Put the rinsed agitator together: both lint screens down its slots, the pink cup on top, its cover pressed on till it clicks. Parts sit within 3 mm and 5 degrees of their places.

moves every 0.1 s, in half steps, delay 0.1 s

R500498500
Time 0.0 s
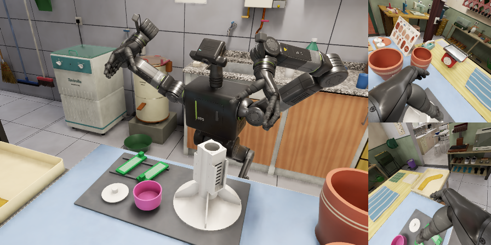C529 R441574487506565424402517507096t515488623i521606624m504606625r487607622l472604602e425581575 L550577408434563459435479573096t515512623i521394624m504394625r487393622l472396602e635565472

R501494502 L501494502
R501484502e493496488 L501482502e501480513
R503470503e491488482 L502468504e500460522
R503456503498500501500e492474482 L502456504498500501500e502444525
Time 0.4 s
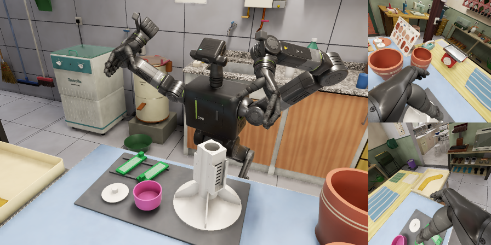C529 R441572487506565424402517506096t515488623i521606624m504606625r487607622l472604602e425581574 L550575408434563459435479573096t515512623i521394624m504394625r487393622l472396602e635564473

R502448504e496466484 L503450503e498440522
R501440502e499460483 L503440501e496436521
R500448500e502460488 L500446500e496440517
R499454498e501460493 L499454498e496444512
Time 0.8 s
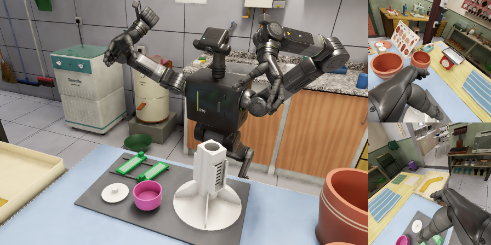C529 R442562488506564424402517506096t515488623i521606624m504606625r487607622l472604602e424574571 L551565409434563459435479573096t515512623i521394624m504394625r487393622l472396602e635552477

R499458498e500462496 L499458498e498446510
R499456498e500462496 L499456498e498448510
R499456498e502460495 L499456498e497448508
R498456496e502460495 L499458498e497448508
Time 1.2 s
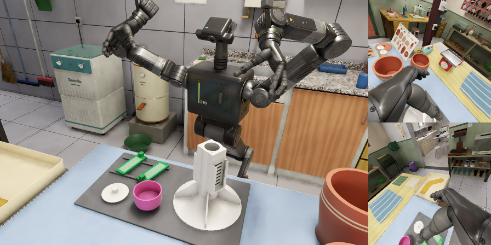C529 R442552488506564424402517506096t515488623i521606624m504606625r487607622l472604602e424566569 L551555409434563459435479573096t515512623i521394624m504394625r487393622l472396602e634540480

R498456496e500460496 L499456498e497448508
R498456496e501462493 L498456496e496448506
R499456498e501462493 L498454496e496450506
R499460498502500499500e500464494 L499458498e497452503
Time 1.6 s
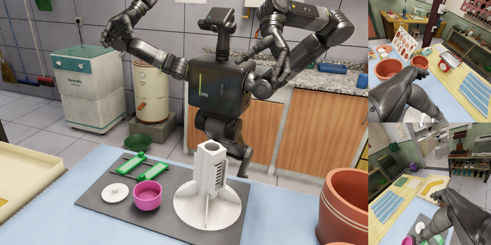C529 R442543488506564424402517506096t515488623i521606624m504606625r487607622l472604602e424558568 L550546409434563459435479573096t515512623i521394624m504394625r487393622l472396602e634530481

R498458496e499464492 L499460498e497452503
R498458496e498464490 L498460496502500499500e497450503
R498462496e497468493 L498464496e497450503
R497474499e495476493 L499474498e499458503
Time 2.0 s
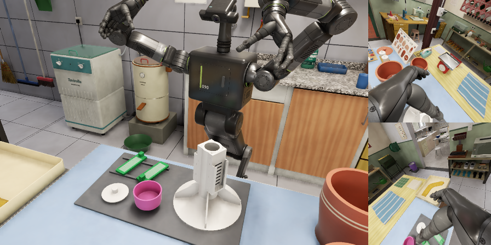C529 R441535487506565424402517506096t515488623i521606624m504606625r487607622l472604602e424551566 L550538408434563460435479573096t515512623i521394624m504394625r487393622l472396602e633520482

Re496490495
hold
hold
hold
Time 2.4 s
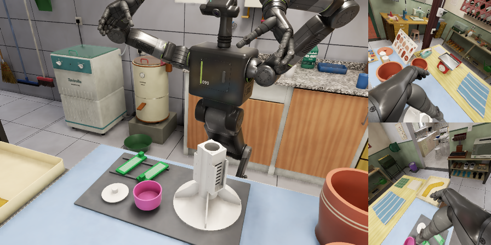C529 R441533487506565424402517507096t515488623i521606624m504606625r487607622l472604602e424548566 L550536408434563460435479573096t515512623i521394624m504394625r487393622l472396602e633514483

R502496499 L500496500
hold
hold
Ri498500500m500487500r500495501
Ri496500500m500461491r500472499l501485506
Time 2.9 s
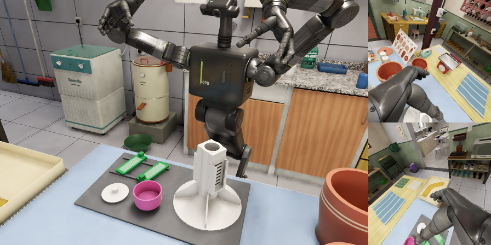C529 R441533487506565424402517507096t515488623i521606624m504606625r487607622l472604602e424548565 L550536408434563460435478573096t515512623i521394624m504394625r487393622l472396602e633514483

Ri495500500m501444468r501440477l505454502
Rm502455454r502443452l507438477
Ri498500500m502479461r505469448l506455454
Rr502494470l504484459
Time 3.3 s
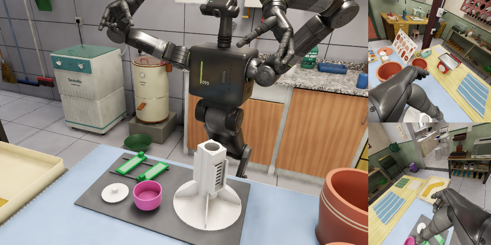C529 R441532487506565424402517507073t515488623i516604624m505548594r489546598l474555602e424548565 L550536408434563460435479573096t515512623i521394624m504394625r487393622l472396602e633514483

Rr500499493l500499480
Rr500500498l501500497
R499502498498502496500t500504501i500496501r500500498l501500497
R497512497495506487500t500510501i500490501e498504512 L504498498500502500500
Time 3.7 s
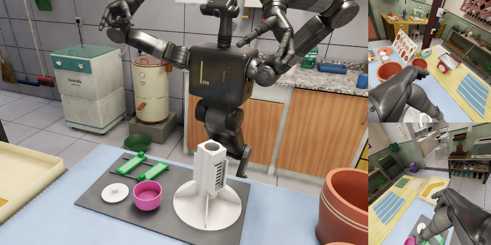C529 R441532487506565424402517507072t515488623i515605624m506544575r490540569l478539562e424548565 L550536408434563460435479573096t515512623i521394624m504394625r487393622l472396602e633514483

R493524494491512478500t500512501i500489501l500501498e497506523 L507500495499504498500e513516484
R490538491490516470500t500513500i500487500e495512524 L510502494499506498500e521524476
R491548489488518466500t500512500i500487500 L516504491499510498500e525528477
R490554487488518466500t500513500i500487500 L521506489498514496500
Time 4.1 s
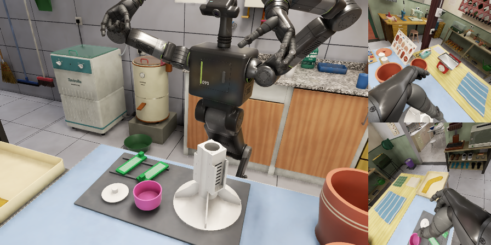C529 R440537486509560420406531512052t515501624i515592625m506544575r490540567l479539560e423549569 L551536408434564461436479574096t515512623i521394624m504394625r487393622l472396602e635517480

R491556484490518465500t500513500i500487500 L525510487498516494500
R494558485490516465500t500512500i500488500 L529512486498516494500
R496558484492516464500t500510500i500490500 L530514483498518494500
R496558484492518464500t500508500i500496500 L534518482497522493500
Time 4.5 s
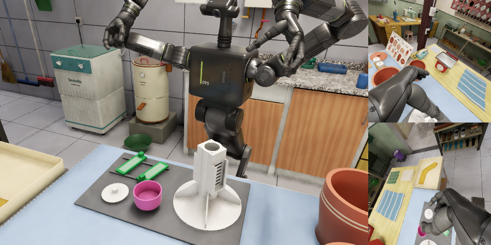C529 R439548482512550415418554520028t515517624i515575625m506544575r490540567l479539560e421556571 L556538405432565467444482581096t515512623i521394624m504394625r487393622l472396602e642523477

R498558484494518464500t500500499i500498500r500500499 L535522481495522493500
R500558485494518464500t501508498i501488498m500500498r500500498l500500498 L537526480493524494500
R502558484494518464500t500501500i500499500m499500500r500500499l501500500 L535530481492524492500
R502558484494518464500t500508499i500494498m500500499r500500499l500500499 L535534481490526491500
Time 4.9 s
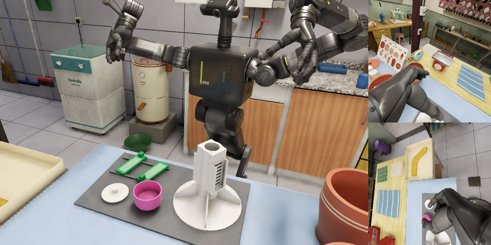C529 R438560479513543410438574526017t515523624i516567625m507544574r490540566l479539559e419563572 L563543402430568476457487589096t515512623i521394624m504394625r487393622l472396602e650534474

R502558484495518463500t499498501i499505501m500500501r500500501l500500501 L535536481488526492500
R504556483496518465500e498518510 L533540480489524494500
R506558484498518464500 L531542481489524494500
R506558484498518464500 L527546482486524493500
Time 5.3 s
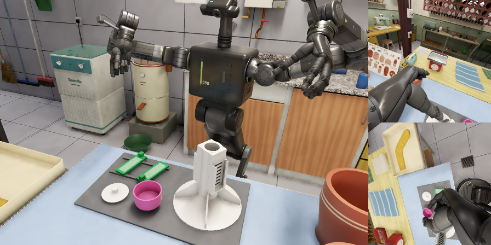C529 R439572475511536407463588530015t515526624i515567625m506544574r490540566l479539559e418568574 L570550398430570484474496596096t515512623i521394624m504394625r487393622l472396602e657550470

R508556484498518464500 L524546484486524493500
R508556484500518463500 L520548485486522493500
R508556484500518463500 L518548486484520494500
R510556483500520463500 L514550488484520494500
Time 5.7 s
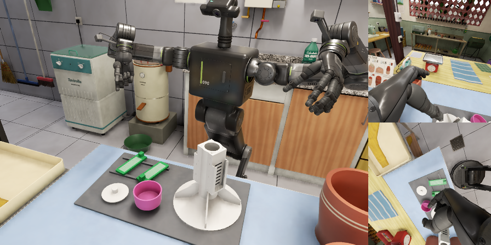C529 R441584472508533406491594532017t515524624i515569625m506544574r490540566l479539560e417573575 L576560395431572489490506599096t515512623i521394624m504394625r487393622l472396602e661569465

R513556484501520465500 L510548487485518495500
R515556485503518464500 L507548491485516495500
R515554485503518464500 L505546491485514495500
R515552483503520464500 L504542494485514495500
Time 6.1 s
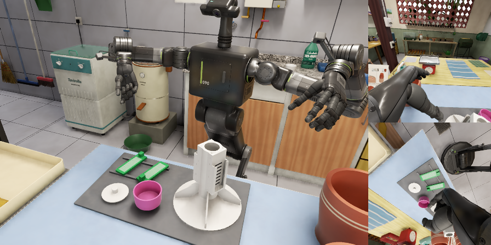C529 R443596468503533405519593532017t515524624i515569625m506544574r490540566l479539560e417578574 L579571392433573490504518598096t515512623i521394624m504394625r487393622l472396602e657593460

R517552484504520464500 L502538495487512495500
R517552484505520465500 L498534496488510496500
R519552483505520465500 L498528496490508498500
R519552483505522465500 L497524499492508497500
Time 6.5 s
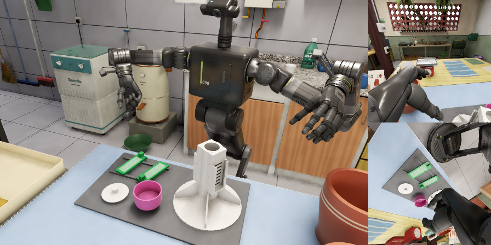C529 R447607465498535407546583530017t515524624i515569625m506544574r490540566l479539560e417583572 L579579391434574488513527595096t515512623i521394624m504394625r487393622l472396602e653606461

R522552485507522465500e501516487 L497518499493506499500
R522550485506522467500 L498512501496504500500
R524550484507522469500 L498506501497502499500
R524550484509524468500
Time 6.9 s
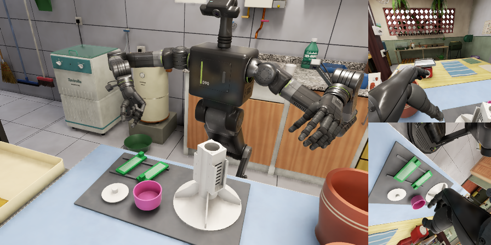C529 R451618461492541409569568525017t515524624i515569625m506544574r490540566l479539560e417587570 L579584390434574488517531593096t515512623i521394624m504394625r487393622l472396602e652611462

R525548483509524468500
R525548483509526468500
R525548483509526470500
R527548482509526470500
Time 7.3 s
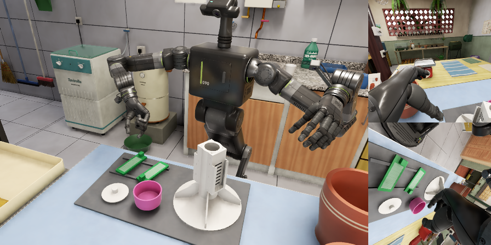C529 R456629457487549414586549515017t515524624i515569625m506544574r490540566l479539560e418592566 L579584390435575487518532593096t515512623i521394624m504394625r487393622l472396602e652611462

R527546482510528472500
R529548481508528473500
R529546481509530475500
R528544484509530475500
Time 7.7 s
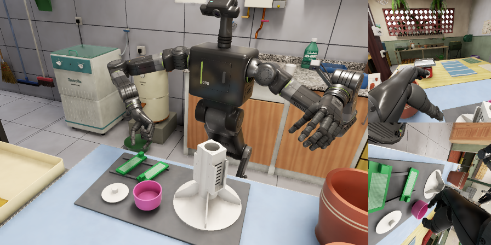C529 R461638454482557420595532502017t515524624i515569625m506544574r490540566l479539560e419597561 L579584390435575487518531593096t515512623i521394624m504394625r487393622l472396602e652611462

R526540485510532476500
R522538485510534476500
R518532486509532479500
R512528488506528484500
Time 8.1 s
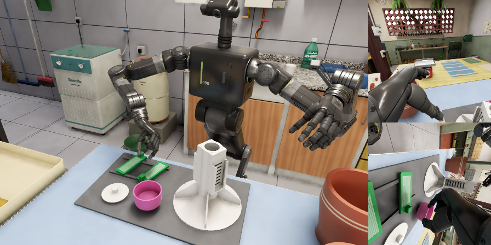C529 R467647451476566429597516482017t515524624i515569625m506544574r490540566l479539560e421604555 L579584390435575487518531593096t515512623i521394624m504394625r487393622l472396602e652611462

R507522491506524489500
R504516494503518492500
R501510497502512495500e505508496
hold
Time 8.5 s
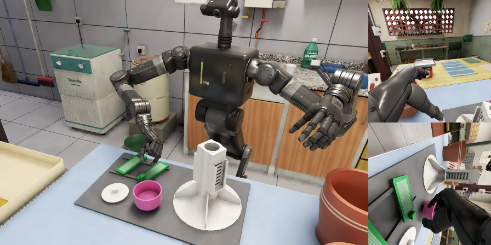C529 R469654448470573438593507463017t515524624i515569625m506544574r490540566l479539560e424609553 L579584390435575487518531593096t515512623i521394624m504394625r487393622l472396602e652611462

hold
hold
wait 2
R497496503 L497496503
hold
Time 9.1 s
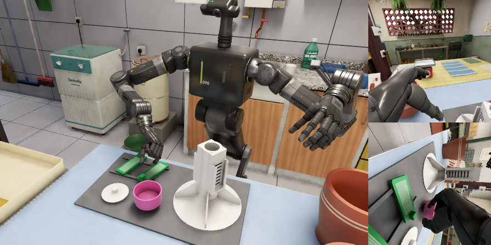C529 R469654448469573439592507461017t515524624i515569625m506544574r490540566l479539560e424609552 L579584390435575487518531593096t515512623i521394624m504394625r487393622l472396602e652611462

L498496505
hold
hold
hold
R497504499499504498500
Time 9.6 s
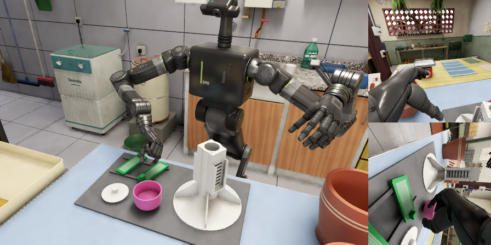C529 R469654448469573439592507461017t515524624i515569625m506544574r490540566l479539560e424609553 L579584390435575487518531593096t515512623i521394624m504394625r487393622l472396602e652611462

R495514498501508497500
R491526493502514495500
R486534488503520492500
R486540486502524490500
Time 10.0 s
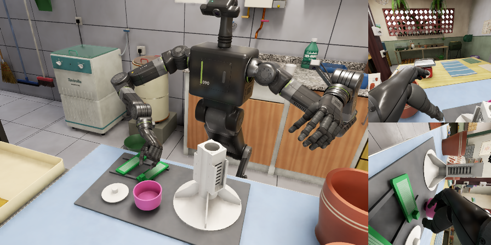C529 R468658447467575442589505455017t515524624i515569625m506544574r490540566l479539560e425611552 L579584390435575487518531593096t515512623i521394624m504394625r487393622l472396602e652611462

R488540486502524490500
R488534488503520492500
R492524490502516495500t500503500i500497500e511518491
R493516494501510497500t500506500i500495500
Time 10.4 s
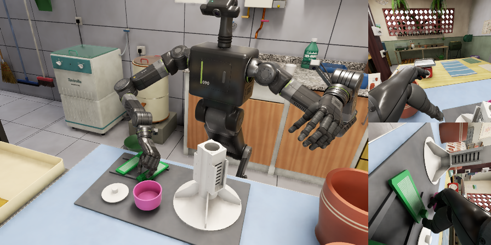C529 R465666444463578450581501442017t515524624i515569625m506544574r490540566l479539560e429619551 L579584390435575487518531593096t515512623i521394624m504394625r487393622l472396602e652611462

R495510498501506497500i500495500
R496504500t500505500i500495500
Rt500504500i500495500
Rt500504500i500495500
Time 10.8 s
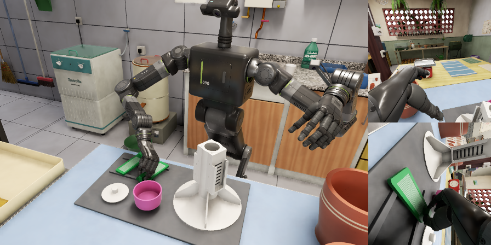C529 R464668443463579452579500439007t515531624i515563626m506544574r490540566l479539560e430620550 L579584390435575487518531593096t515512623i521394624m504394625r487393622l472396602e652611462

Rt500501499i500497499
Rt501507498i501492497m500500498r500500498l500500499
Rt501512496i502488495m500500497r500500497l501500497
Rt501515496i502487496m500500497
Rm500500497r500500497l501501497
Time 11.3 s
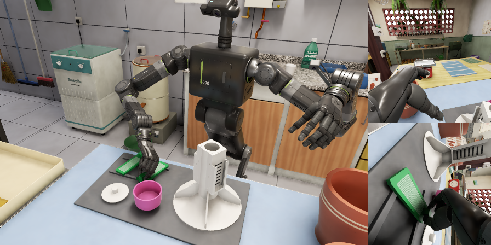C529 R464668443463579452579500439006t515531624i516560625m506544573r490540565l479539559e430620550 L579584390435575487518531593096t515512623i521394624m504394625r487393622l472396602e652611462

Ri502488496m500500497r500500497
R499494503498500501500m500500497r500500497l500500498
R501488502496498502500m500500497r500500497l500500498
R503478501492494501500
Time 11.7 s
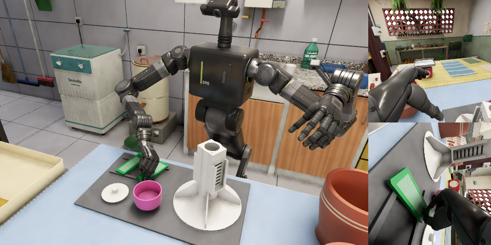C529 R464668443462579452579500439005t515532624i516560625m506544569r491540561l479540555e430620550 L579584390435575487518531593096t515512623i521394624m504394625r487393622l472396602e652611462

R505468502487492499500t502513496m500500497r500501497l500501498
R508458503480488499500
R517452504476486499500m500500497l500501498
R518452501476486499500m500500497r499501499e491490519
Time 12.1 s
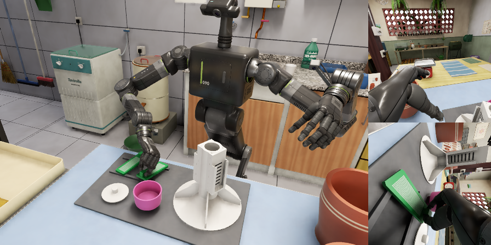C529 R466662443465574443582495443005t515532624i516560625m507544566r491541558l479541553e429619553 L579584390435575487518531593096t515512623i521394624m504394625r487393622l472396602e652611462

R518458501478486500500e494494516
R513466501483490501500e498502512
R511478500489494500500m500501499r500501499e504510509
R504486500e504508505
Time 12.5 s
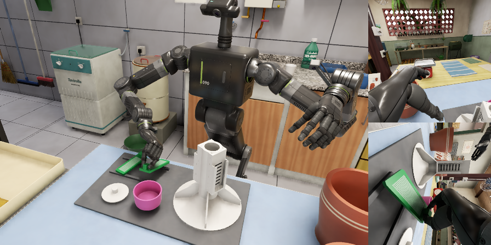C529 R469654443471565430587488452005t515532624i516560625m507544563r490541557l478541552e428619556 L579584390435575487518531593096t515512623i521394624m504394625r487393622l472396602e652611462

R501492502
hold
hold
hold
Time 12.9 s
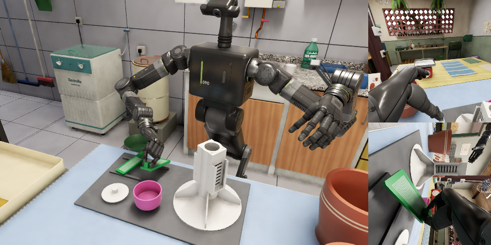C529 R471651442472563428588486454005t515532624i516560625m507545562r490542556l478541551e428620557 L579584390434575487518531593096t515512623i521394624m504394625r487393622l472396602e652611462

R503486501496498500500
R507472501491494499500
R513458501485488500500
R520450501478484500500
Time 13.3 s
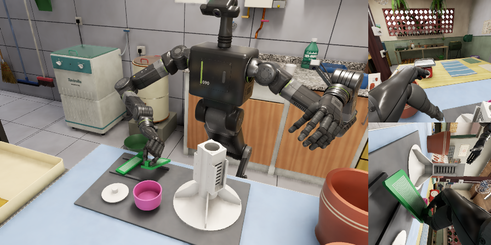C529 R471649442473561426588485456005t515532624i516560625m507545562r490542556l478541551e428619557 L579584390435575487518531593096t515512623i521394624m504394625r487393622l472396602e652611462

R524448501472482501500
R528446499470478500500
R528446499469478498500
R527446497469478498500
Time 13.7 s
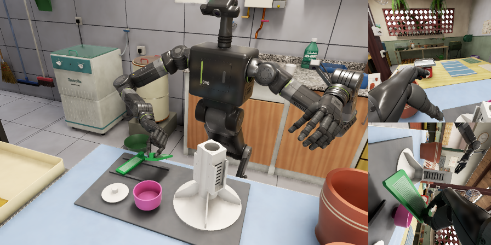C529 R477638441484547413593478471005t515532624i516560625m507545562r490542556l478541551e426615558 L579584390435575487518531593096t515512623i521394624m504394625r487393622l472396602e652611462

R530448499468478500500
R529446497468478500500e485444474
R532448498468478500500e492456471
R533448497470476500500e498468468
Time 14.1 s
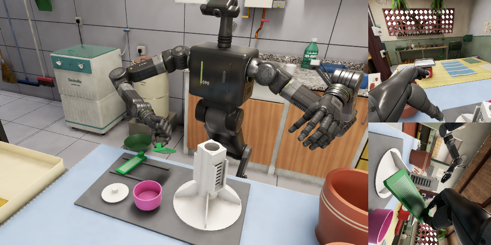C529 R483627440497526403596474490005t515532624i516560625m507545562r490542556l478541551e422605554 L579584390435575487518531593096t515512623i521394624m504394625r487393622l472396602e652611462

R533448495468476500500e501474467
R533448495468476500500e503480466
R532448493468478500500e506484463
R532450493470478500500
